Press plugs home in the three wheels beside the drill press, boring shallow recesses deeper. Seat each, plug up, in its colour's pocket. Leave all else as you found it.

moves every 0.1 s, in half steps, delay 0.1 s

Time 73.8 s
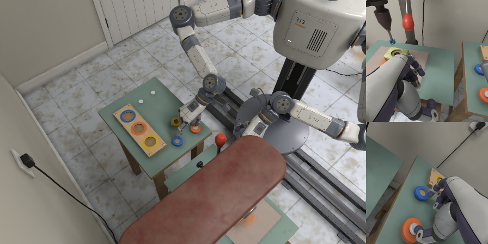C557 R502741395488599492419486444044t515506620i515587621m506544574r490540566l478540559e497681490 L545729377446582520535500594033t515486609i516420609m506456574r490460566l478460559e656708363

R500510500
R502510499
R502510499
R500514500
hold
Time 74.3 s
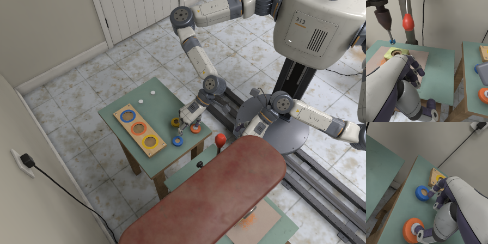C557 R502743395488599492419486444043t514507620i515587621m506544574r490540566l478540559e497682489 L545729377446582520535500594033t515486609i516420609m506456574r490460566l478460559e656708364

hold
R498508501t502499500
R497502502500500500500t502499501
R496494500t502498501
R496490500
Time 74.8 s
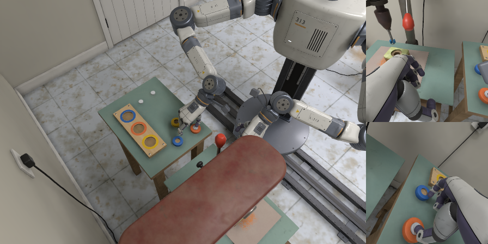C557 R502743395489599492418487444044t515507620i515587621m506544574r490540566l478540559e497682489 L545729377446582520535500594033t515486609i516420609m506456574r490460566l478460559e656708364

R500492504
R504498511t499501500
hold
R500502504
hold
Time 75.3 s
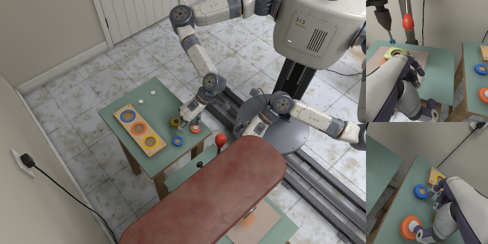C557 R502742397489599492419486444044t515506621i515587621m506544574r490540566l478540559e497682491 L545729377446582520535500594033t515486609i516420609m506456574r490460566l478460559e656708363

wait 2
R502498495
R501498490
R500502491
R498508497
R500512500
